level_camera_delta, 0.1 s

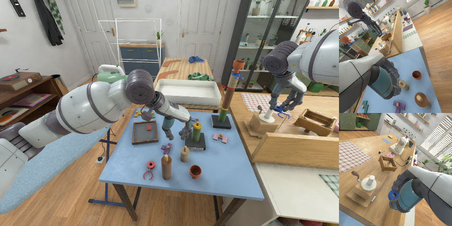R 514 360 515, -1 100 -1, 100 0 -5, 30, tips 22 32 153, 34 83 155, 9 81 154. L 30 406 377, 0 100 0, -96 0 -27, 25, tips 22 -35 153, 34 -81 155, 9 -81 154. Head 18 38. Camera 1389, 0 61 79, 100 0 0

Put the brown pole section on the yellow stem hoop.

R500500500500500500485t501512498i499493498m500496499 L471522463499504501501t500500500i500500500m500500500
